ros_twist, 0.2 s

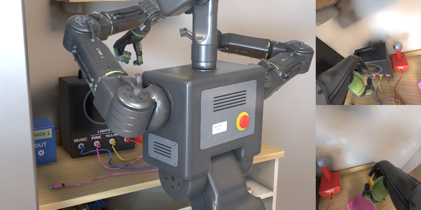R 478 -408 273, 42 15 -90, 55 -83 11, 13, tips 17 27 107, 17 67 108, 6 43 74, -10 40 66, -21 39 59. L 501 -143 343, 8 -15 -99, -98 -22 -4, 12, tips 17 -28 107, 17 -66 108, 7 -43 74, -10 -40 66, -21 -39 59. Base. Camera -803 854 627, 73 -63 -25, -65 -76 0

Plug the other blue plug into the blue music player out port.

right_twist: {linear: {x: 0.000, y: -0.010, z: -0.003}, angular: {x: 0.00, y: 0.00, z: 0.00}}
right_gripper: {position: 0.013}
right_thumb: {thumb_x: 0.000, thumb_y: 0.000, thumb_z: 0.000}
right_index: {index_x: 0.000, index_y: 0.000, index_z: 0.000}
right_middle: {middle_x: 0.000, middle_y: 0.000, middle_z: 0.000}
right_ring: {ring_x: 0.000, ring_y: 0.000, ring_z: 0.000}
right_little: {little_x: 0.000, little_y: 0.000, little_z: 0.000}
left_twist: {linear: {x: 0.000, y: -0.010, z: -0.001}, angular: {x: 0.00, y: 0.00, z: 0.00}}
left_gripper: {position: 0.012}
left_thumb: {thumb_x: 0.000, thumb_y: 0.000, thumb_z: 0.000}
left_index: {index_x: 0.000, index_y: 0.000, index_z: 0.000}
left_middle: {middle_x: 0.000, middle_y: 0.000, middle_z: 0.000}
left_ring: {ring_x: 0.000, ring_y: 0.000, ring_z: 0.000}
left_little: {little_x: 0.000, little_y: 0.000, little_z: 0.000}
cmd_vel: {linear: {x: -0.018, y: -0.127}, angular: {z: 0.00}}
